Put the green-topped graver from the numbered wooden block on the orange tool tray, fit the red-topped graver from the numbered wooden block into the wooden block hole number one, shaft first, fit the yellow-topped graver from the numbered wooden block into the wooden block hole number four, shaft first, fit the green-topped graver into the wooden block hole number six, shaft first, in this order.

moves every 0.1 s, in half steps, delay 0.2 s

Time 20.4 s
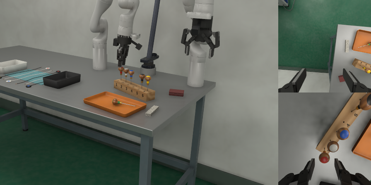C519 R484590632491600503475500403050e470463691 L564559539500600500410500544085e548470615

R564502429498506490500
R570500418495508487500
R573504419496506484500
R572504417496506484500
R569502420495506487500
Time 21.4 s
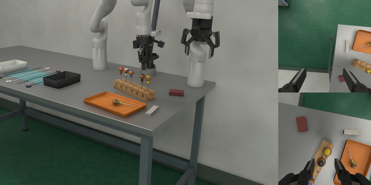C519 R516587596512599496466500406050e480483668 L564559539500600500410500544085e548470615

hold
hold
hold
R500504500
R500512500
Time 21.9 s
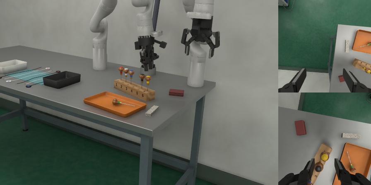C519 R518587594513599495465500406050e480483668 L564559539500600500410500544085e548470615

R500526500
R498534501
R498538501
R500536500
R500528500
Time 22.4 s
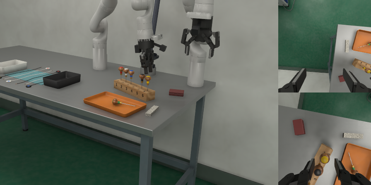C519 R518592594513599495465500406050e480485666 L564559539500600500410500544085e548470615

R500514500
R500506500
hold
hold
R500498500500500500460
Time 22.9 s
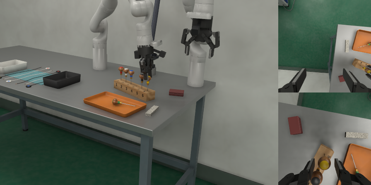C519 R517598594513599495465500406050e481487665 L564559539500600500410500544085e548470615

R500498500500500500460
R500500500500500500460
R500500500
R500500500500500500466
hold
hold
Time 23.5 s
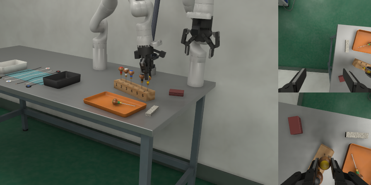C519 R517598594513599495465500406030e481486665 L564559539500600500410500544085e548470615

hold
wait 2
R500488500
R500470500
R502442499
R502424499
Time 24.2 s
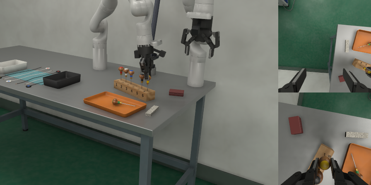C519 R517595594513599495465500406030e480485666 L564559539500600500410500544085e548470615

R499412498
R498412501
R495418504
R488428513
R470452534e483462539
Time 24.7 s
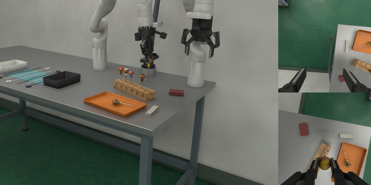C519 R517574594513599495465500406030e478480669 L564559539500600500410500544085e548470615

R452476552
R447500560
R452514556
R468538539
R483556518
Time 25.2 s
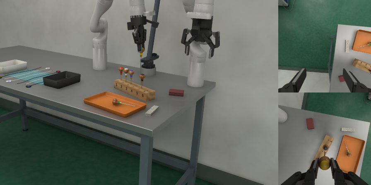C519 R506567608513599495465500406030e469467683 L564559539500600500410500544085e548470615

R494566507
R498564501
R500548500
R500528500
R502512499
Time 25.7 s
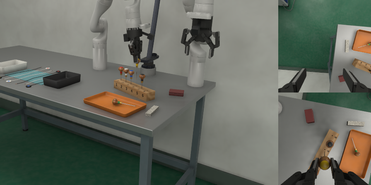C519 R503583610513599496465500406030e470469680 L564559539500600500410500544085e548470615

hold
hold
hold
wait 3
R500504500
R500510500
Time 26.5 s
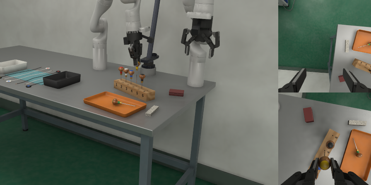C519 R504585610513599495465500406030e470469680 L564559539500600500410500544085e548470615

R500516500
R500518500
R500516500
R500516500
R500512500
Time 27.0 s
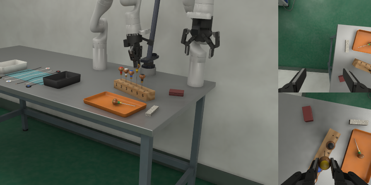C519 R504588610513599495465500406030e471471679 L564559539500600500410500544085e548470615

R498508501
hold
R500502500
hold
R500500500
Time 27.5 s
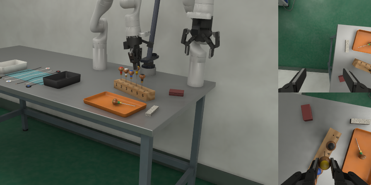C519 R503590610513599495465500406030e471471678 L564559539500600500410500544085e548470615

R500500500
R500506500
R500514500
R500526500e510508494
R500532500
R501528502
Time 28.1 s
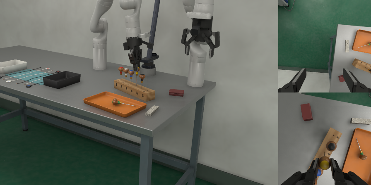C519 R504593610513599495465500406030e472472677 L564559539500600500410500544085e548470615

R500518500500500500520
R500508500
hold
hold
hold
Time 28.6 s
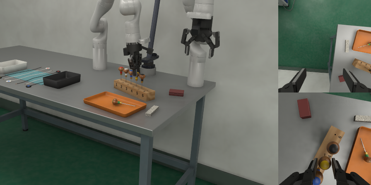C519 R503598610513599496465500406050e473474675 L564559539500600500410500544085e548470615

hold
hold
R499482498
R499464498
R497452493498500496500
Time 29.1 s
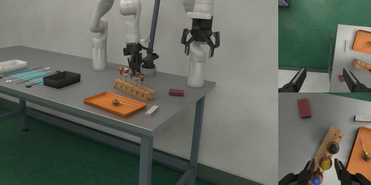C519 R503598610513599495465500406050e473474675 L564559539500600500410500544085e548470615

R491460489500498494500
R479474470497496486500
R470492452495492478500
R459502441496490474500
R460502439494490470500
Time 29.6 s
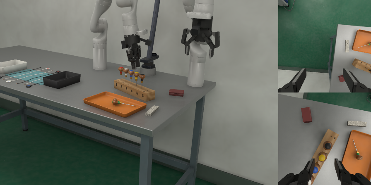C519 R500588605521598493468500405050e463471675 L564559539500600500410500544085e548470615

R459508437492490469500e419530449
R457518436494490468500
R457534436494490468500
R453550433493490466500
R455562432493488466500
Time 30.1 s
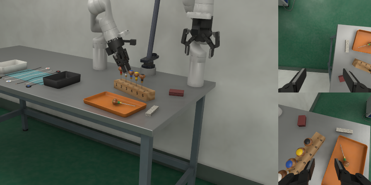C519 R489590588547588491478502403050e440481660 L564559539500600500410500544085e548470615

R455566432493488466500
R464558443492492471500
R473542461496494480500
R487522477497496488500
R494510491498500494500
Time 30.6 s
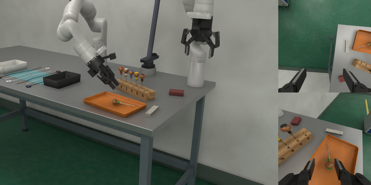C519 R478606571570571492488501401050e418508643 L564559539500600500410500544085e548470615

hold
hold
hold
hold
hold
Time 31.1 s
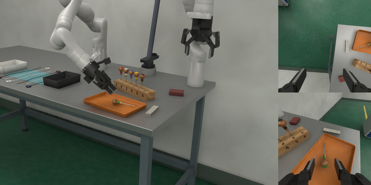C519 R477608569572568492489500401050e417511642 L564559539500600500410500544085e548470615

hold
R502508499
R502516499
R504530500
R506538500
R507544501
R506540500e508524488
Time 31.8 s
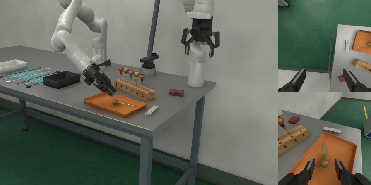C519 R478612569572569492489500401050e417514640 L564559539500600500410500544085e548470615

R504530500
R504518498
R499510498
hold
hold
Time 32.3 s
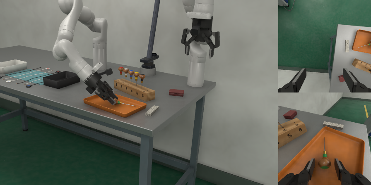C519 R479620569572568492489500401050e418519638 L564559539500600500410500544085e548470615

R500498500500500500460
R500500500500500500460
R500500500500500500460
R500500500500500500468
hold
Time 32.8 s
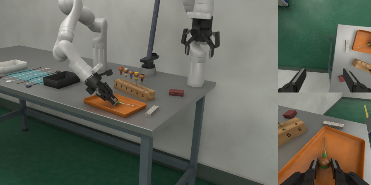C519 R479621569572568492489500401030e418519638 L564559539500600500410500544085e548470615

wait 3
R500486500
R500470500
R500442500499498503500
R503426503497496503500
R511412506492488507500
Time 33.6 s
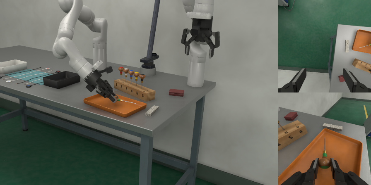C519 R479616569572569492489500401030e418517639 L564559539500600500410500544085e548470615

R516412513488482513500
R520410513483478516500
R520412513481474516500
R524428516482474518500
R526444515480474519500
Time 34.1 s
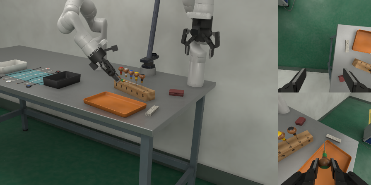C519 R482592571566575493504487401030e423500647 L564559539500600500410500544085e548470615

R524470516480474519500
R521490515480474519500
R524500516481474516500e539476517
R525498514479474517500e539474521
R523498514480474519500
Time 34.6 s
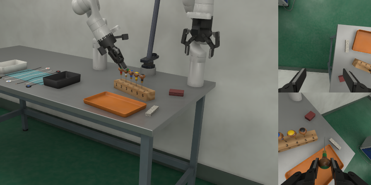C519 R490582576553585493535470411030e435486655 L564559539500600500410500544085e548470615

R522500517480474519500
R521500515480476519500
R523498514480476519500
R523498514480474519500
R523498514479474517500
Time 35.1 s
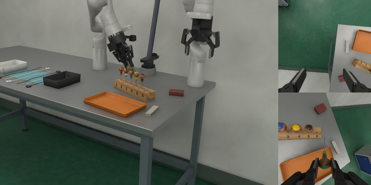C519 R495582580541590487559463428030e442481660 L564559539500600500410500544085e548470615

R521500515479476517500
R524500516480476519500
R524500516480474519500
R522498517480474519500
R522500517480476519500
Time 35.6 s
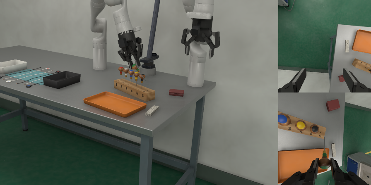C519 R502582584529593478580463453030e450474667 L564559539500600500410500544085e548470615

R523498514479476517500
R521500515479474517500
R521500515480474519500
R524500516480474519500
R524500516479476517500
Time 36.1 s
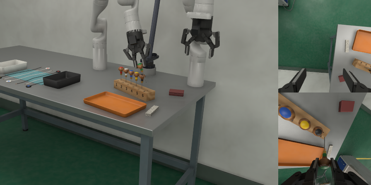C519 R509582589520591464595473485030e459469676 L564559539500600500410500544085e548470615

R522500517479476517500
R522500517480474519500
R521500515480476519500
R519502514481478516500
R518502512484482513500
